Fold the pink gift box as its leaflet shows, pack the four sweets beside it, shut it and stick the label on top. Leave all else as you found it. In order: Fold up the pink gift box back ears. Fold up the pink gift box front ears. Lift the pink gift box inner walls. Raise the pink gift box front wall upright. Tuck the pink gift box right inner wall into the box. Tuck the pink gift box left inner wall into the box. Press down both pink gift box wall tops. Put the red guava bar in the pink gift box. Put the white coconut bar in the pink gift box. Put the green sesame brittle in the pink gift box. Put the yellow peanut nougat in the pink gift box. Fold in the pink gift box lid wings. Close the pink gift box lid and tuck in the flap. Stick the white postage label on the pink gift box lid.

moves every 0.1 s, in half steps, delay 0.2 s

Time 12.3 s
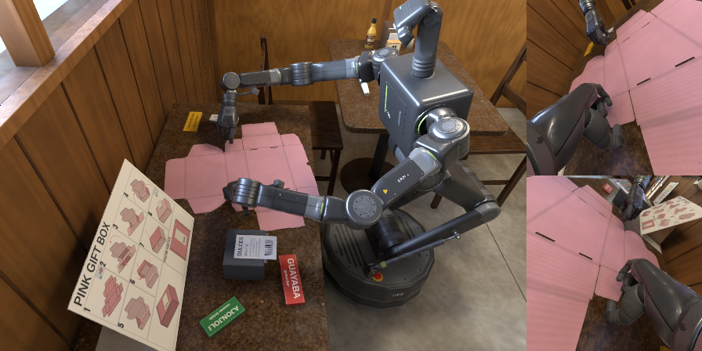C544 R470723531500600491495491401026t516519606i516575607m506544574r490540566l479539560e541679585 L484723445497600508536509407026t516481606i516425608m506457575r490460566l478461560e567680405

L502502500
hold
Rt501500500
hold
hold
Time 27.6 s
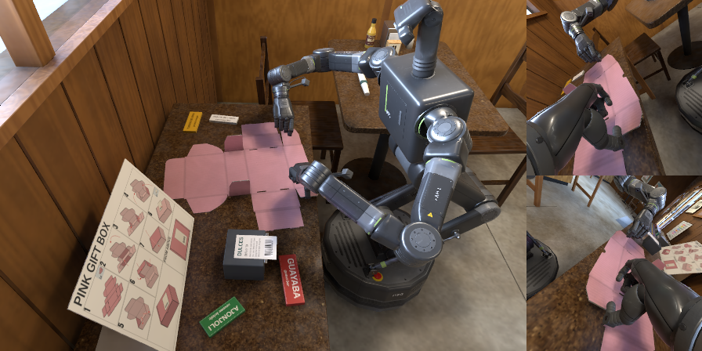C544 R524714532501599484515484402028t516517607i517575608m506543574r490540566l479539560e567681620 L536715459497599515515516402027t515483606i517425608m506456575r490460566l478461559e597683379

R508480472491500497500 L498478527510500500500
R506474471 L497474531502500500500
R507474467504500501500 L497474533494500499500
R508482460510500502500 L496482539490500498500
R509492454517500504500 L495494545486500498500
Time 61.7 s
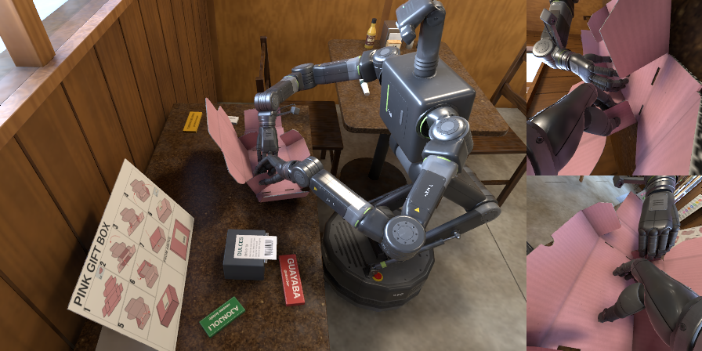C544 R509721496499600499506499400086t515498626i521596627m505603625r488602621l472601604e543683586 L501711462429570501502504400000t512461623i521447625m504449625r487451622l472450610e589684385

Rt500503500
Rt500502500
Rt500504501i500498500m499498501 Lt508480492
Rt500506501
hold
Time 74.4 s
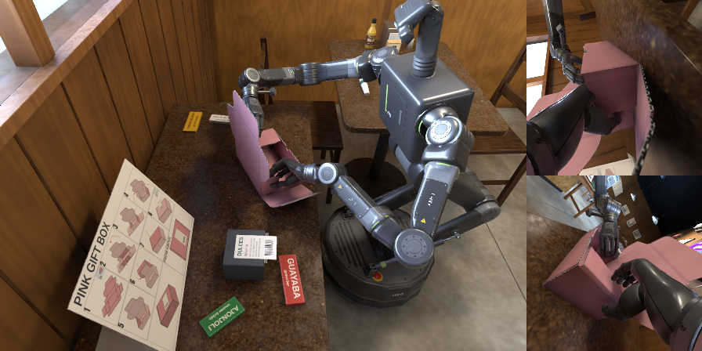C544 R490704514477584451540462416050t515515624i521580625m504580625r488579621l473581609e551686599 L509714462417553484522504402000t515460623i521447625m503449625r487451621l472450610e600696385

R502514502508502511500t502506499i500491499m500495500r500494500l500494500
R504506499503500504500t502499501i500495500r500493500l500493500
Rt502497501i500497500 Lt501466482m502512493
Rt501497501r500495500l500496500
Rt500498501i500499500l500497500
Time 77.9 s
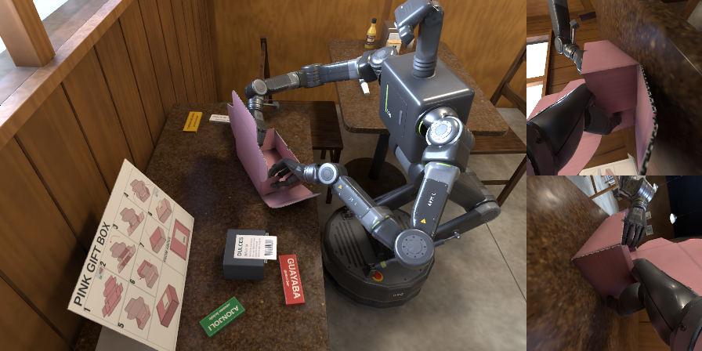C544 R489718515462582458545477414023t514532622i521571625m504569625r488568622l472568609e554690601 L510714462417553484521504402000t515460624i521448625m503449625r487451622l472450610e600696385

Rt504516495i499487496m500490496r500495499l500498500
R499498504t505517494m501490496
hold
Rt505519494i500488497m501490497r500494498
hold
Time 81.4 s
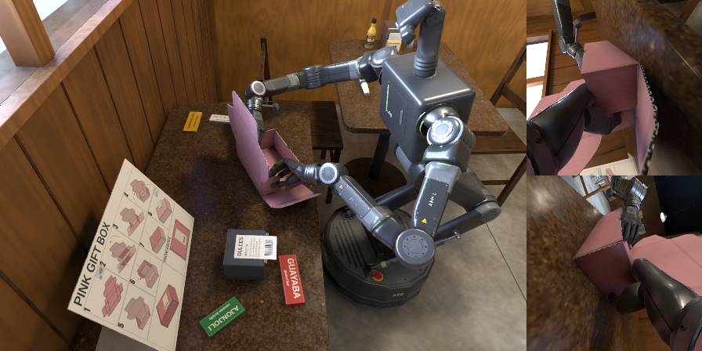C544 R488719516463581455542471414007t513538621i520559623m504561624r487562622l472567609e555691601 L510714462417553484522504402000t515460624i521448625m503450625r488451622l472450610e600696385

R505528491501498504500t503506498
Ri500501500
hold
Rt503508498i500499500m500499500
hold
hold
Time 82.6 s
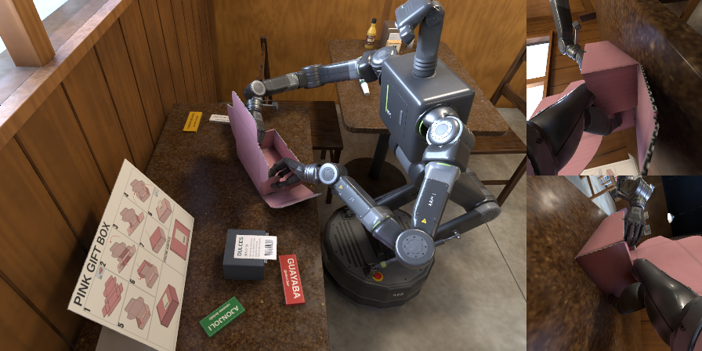C544 R489719516464583458544475414010t512536622i520561623m504561624r487562622l472566609e554690601 L510714463416553484521504402000t516463624i522446626m503449626r488450622l472450610e600697385

Ri500503500l500503500 Lt499507499i500493499m500490500r500490500l500492500
Rt500498500i500503500 Lt499513500i500486500m500484500r501487499l500483500
Rt500499500r500501500l500501500 Li499488500m501487500r500490499
Ri500500501 Lt500505501i499494501m501494500r500491500
Ri500499500 Lt500499500i499500500
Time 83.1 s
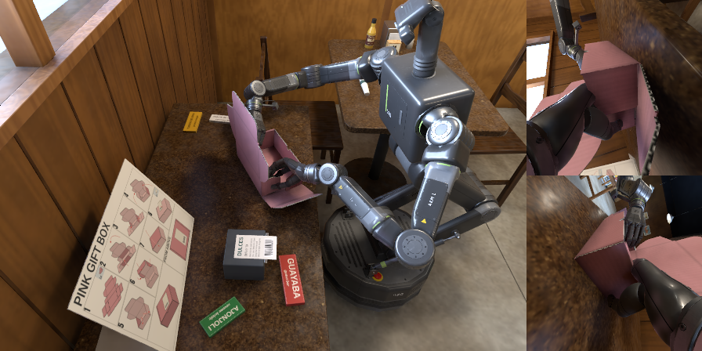C544 R489719516463583457544475414016t513534621i520565623m504565624r487565622l473570609e554690601 L510714463416553484521504402020t515471624i522436625m503437625r488440621l472438610e600697385

L501508494498498502500t500499500i500500501m500499500r500495500l500497500
L512482496505494491500
L522452499511490482500t500502500i500498500m500498500r500497500l500497500
R504508497 L530428499517486477500
L534424497520486473500t500503500i500498499m500497500r500497500l500497500
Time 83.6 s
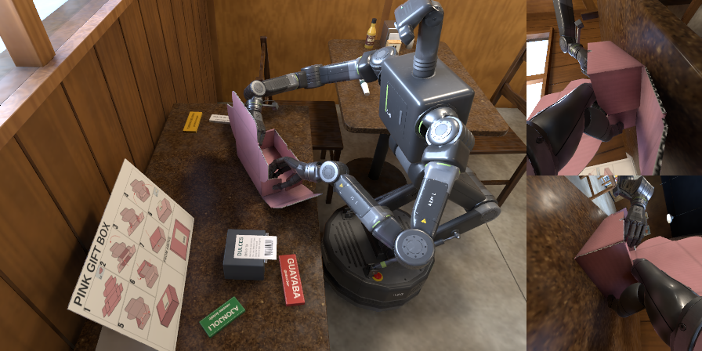C544 R489719516463583457544475414016t513533621i520564623m504565624r487566622l473570609e554690601 L511711462419557484524506403026t515473624i521433626m504433625r488432621l472430610e600696385

L534432485524490472500i500498500
L529440467526494474500t500503500i500497500m500497500r500498500l500497500
L525454450529498475500
L521462436529500479500t500502500i500498500m500498500r500498500
L519470424532502481500
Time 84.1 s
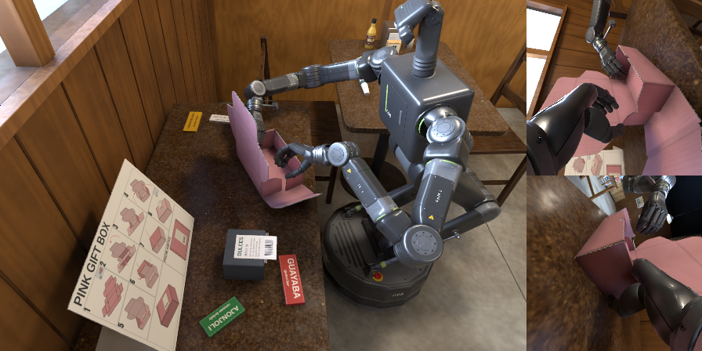C544 R489719516463583457544475414016t513533621i520564623m504565624r487566622l473570609e554690601 L520695459436576491534518408033t515477624i521430625m504429625r488429621l472427610e598686380

L518474418534504481500t500502500i500498500m500498500r500498500l500498500
L515478415534506483500m500499500
L515482415534506485500t500502500i500498500m500499500r500498500
L517490423536504484500m500499500
L518500433536502486500t500502500i500499500l501499500
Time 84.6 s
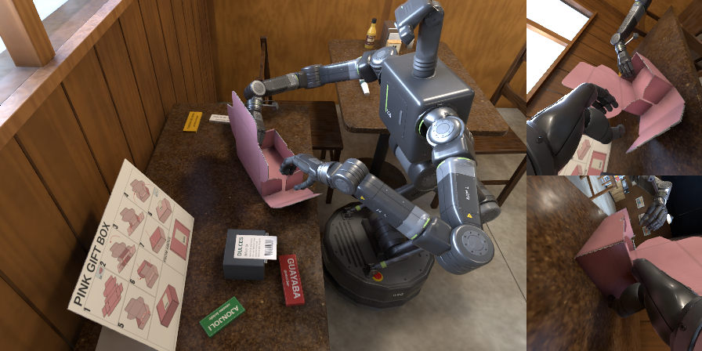C544 R489719515463583457544475414016t513533621i520564623m504565624r487566622l473570609e554690601 L525688439450585517536538415037t515479624i521427625m504427625r488427622l472424610e617674370

Rt500499501m500501500 L520520446537500490500m500499500
Rt501497502i500501501m500502501r500504500l500502500 L520536461538498494500i500499500m500499500r500499500l500498500
Rt501495502i500502501m500503501 L522550474538496496500e538502500
Rt502494502i500503501r500503500l500501500 L520560485536494499500e535526507
Rt501495501i501503501 L512568500531490501500e529564518
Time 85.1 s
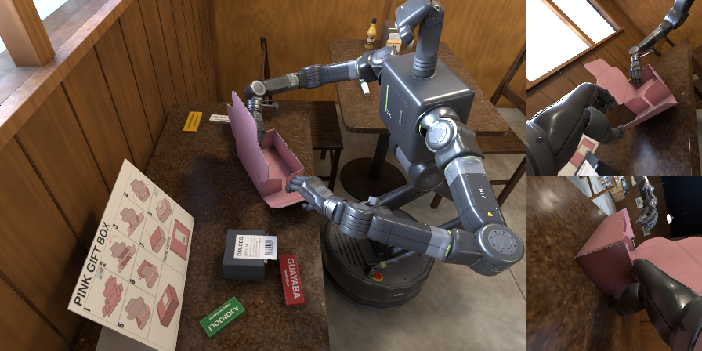C544 R489719515463583457544475414019t513531622i520565624m504566624r487568622l473571609e554690601 L530692425457579544540561431041t514481624i521425625m504425625r488425622l473423610e632671368

Rt501496501 L506570513525488504500e525596531
L504546514
L503518506504498501500
hold
hold
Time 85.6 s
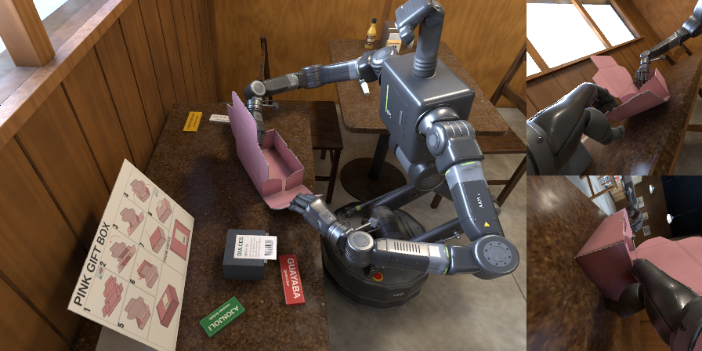C544 R489719515463583457544475414028t515525624i521568625m504568625r487570622l473572609e554690601 L532706426452567557543574449041t514481624i521425625m504426625r488424622l472422610e638685372

L501498504
hold
Lm500499501
hold
hold
Lm501499501
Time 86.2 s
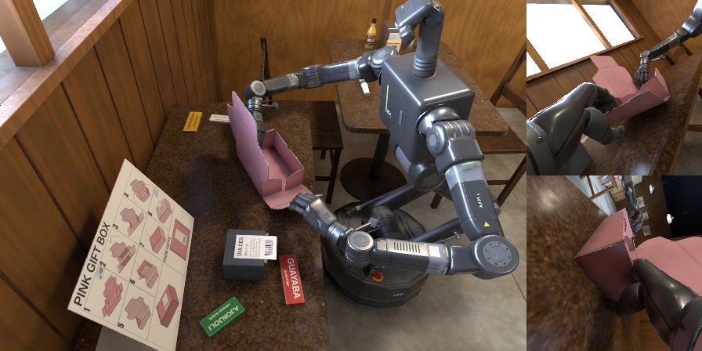C544 R489719515463583457544475414028t515525624i521568625m504568625r487570622l473572609e554690601 L532706426452567557543574449041t514481624i521425625m504426625r488424622l472422610e638685372

hold
L506502489e509504503
L517504467m500499500e522514509
L516514469e520528515
L504532497e505546521
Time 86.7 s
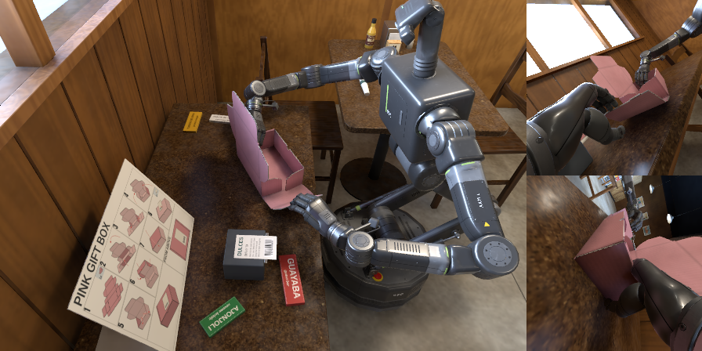C544 R489719515463583457544475414028t515525624i521568625m504568625r487570622l473572609e554690601 L532706425452567557543574449041t514481624i521425625m505425626r488424622l472422610e639685372

L490530528e489550524
L480512543e478538517
L480488543500502500500t501502500i500498500m500499499r500498500l500499500
L485476535
L483464533496506499500t500504500i500497500m500497500r500497500l500497500
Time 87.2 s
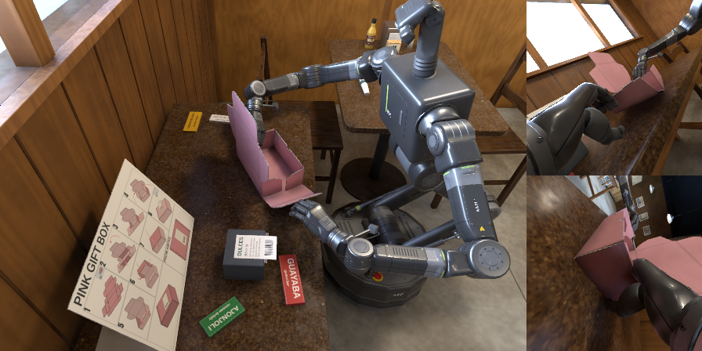C544 R489719515463583457544475414028t515525624i521568625m504568625r487570622l473572609e554690601 L532712426452567557543574449041t514481624i521425625m504424626r488424622l472422610e639695377

L478456542490512498500
L470452555486516498500t500504500i500497500m500496500r500497500l500496500
L465452564484516500500m500497500
L462456570480514503500i500498500r500498500
L464462572478514503500m500498500
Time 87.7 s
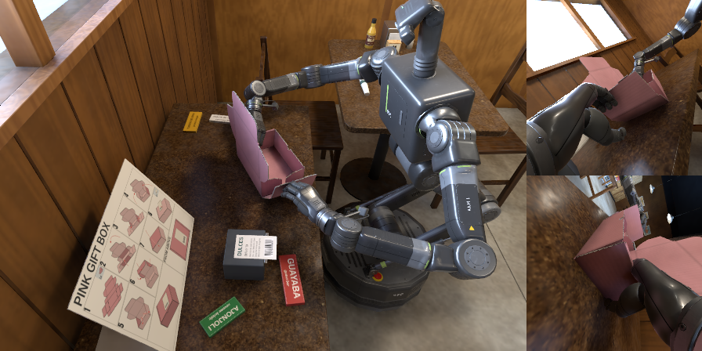C544 R489719515463583457544475414028t515525624i521568625m504568625r487570622l473572609e554690601 L526703437458571557540570441049t515485624i521422625m504422625r488421622l472419610e628692375

L464472572477512506500
L464486572475508510500m499500500e422488518
L469502565475502512500m500501500
L478514554476496514500i500498500
L486526541474490512500
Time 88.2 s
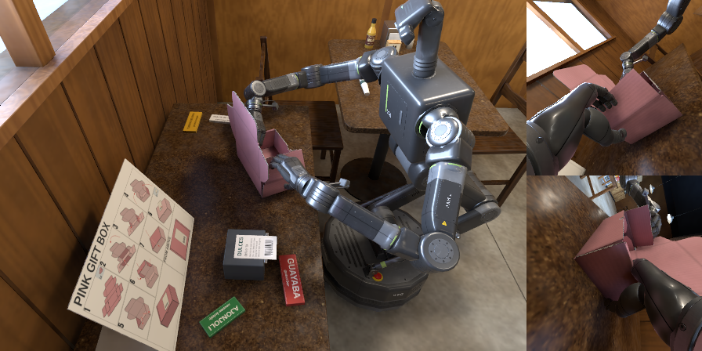C544 R489719515463583457544475414028t515525624i521568625m504568625r487570622l473572609e554690601 L516696455461580546530558424052t515487624i521421625m504419625r488419621l472417610e606689378

L491534532471486510500
L493538523469486509500t500497500i500501500r500502500l500503500
L498540514469486509500t501487499i500507500m500503500
L501536506469488509500t501476496i500513499m500506499r500505500l500505500
L504532497471492506500t501477496i500513499m500506499r500505500l500504500
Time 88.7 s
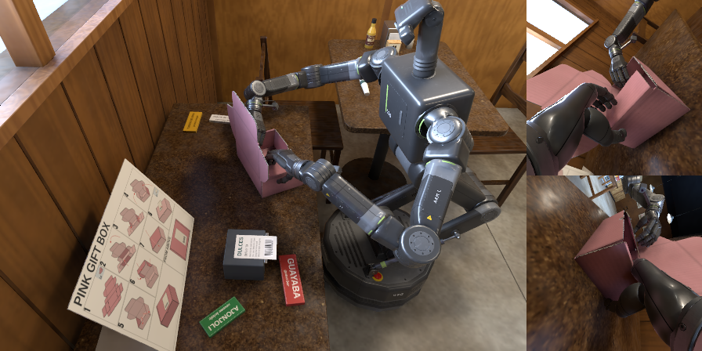C544 R489719515463583457544475414028t515525624i521568625m504568625r487570622l473572609e554690601 L512703465451584522531541414052t515487624i521419625m504420625r488419621l472418610e597688381

L504522497478496503500t502483497i500512498m500506499
L502514502t504485497i500511498m500506499r500507500l500506500
Lt505485497i500510498m500506500r500507500l500507500
Lt504490498i500506499r500506500
L501502504500502500500t504494500i500502500m500500501
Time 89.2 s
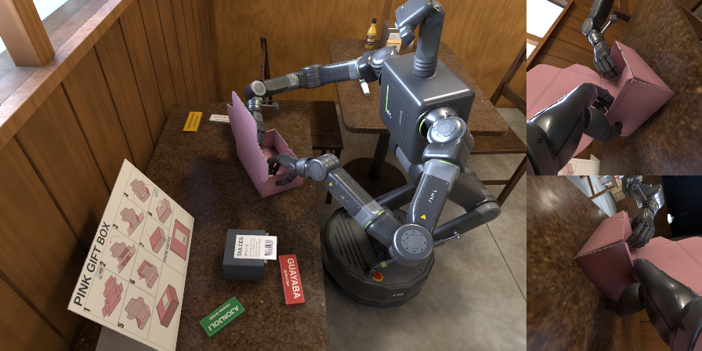C544 R489719515463583457544475414028t515525624i521568625m504568625r487570622l473572609e554690601 L512710464446584501536524410027t513472622i521431624m504428624r488426622l472424610e595689383

Lt504498500i500499500
L499502504t504500501i500498501m500497501
Lt503501500i500498500
Lt503501500i500498500m500498500
Lt502501500i500499500
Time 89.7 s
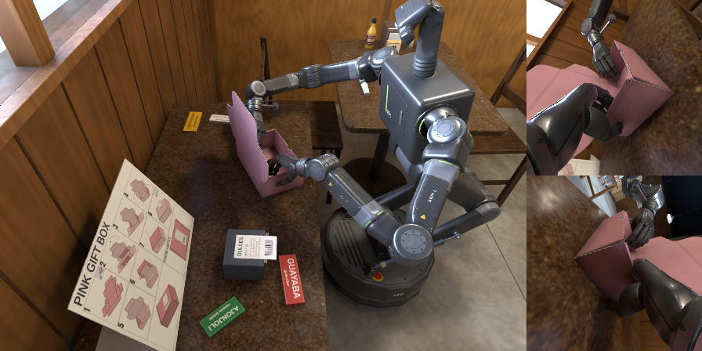C544 R489719515463583457544475414028t515525624i521568625m504568625r487570622l473572609e554690601 L512710464446584501535524409028t515473623i521432625m504430625r488432622l472430610e595689383

Lt501501500i500499500m500499500
hold
Lt500501500
Lm500499500
hold
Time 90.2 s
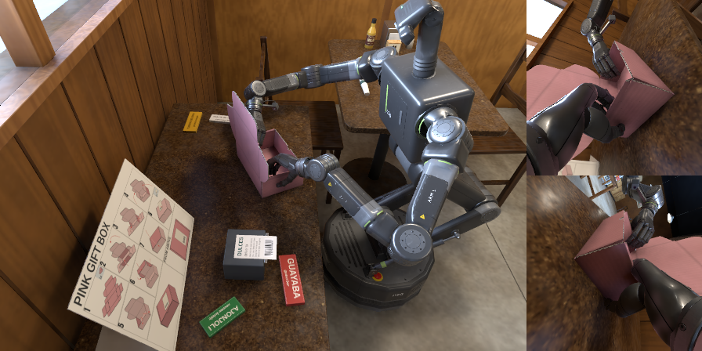C544 R489719515463583458544475414028t515525624i521568625m504568625r487570622l473572609e554690601 L512710464446584501535524409034t516477624i521428625m504428625r488432622l472430610e595689384

Li500500501
hold
L500506500496500501500
L500518502486498500500i500501499
L501528504478498499500t500501500
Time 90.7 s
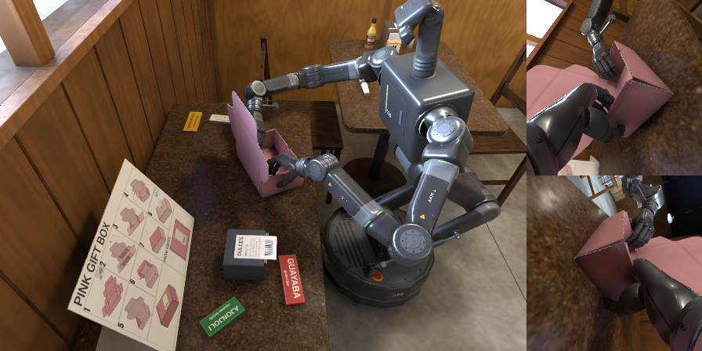C544 R489719515463583458544475414028t515525624i521568625m504568625r487570622l473572609e554690601 L512710464446584502535524409036t516478624i521427626m504427625r488432622l472430610e595689384

L501530504477500495500t500501500
L500528502481500495500t499498500r500498500l501498500
L502520500487500496500t500487498i500506500m500503500r500499500l501500500
L504510497491500497500t501477494i500511498m500506498
L503504495t503467488i500519496m500509498r500501500
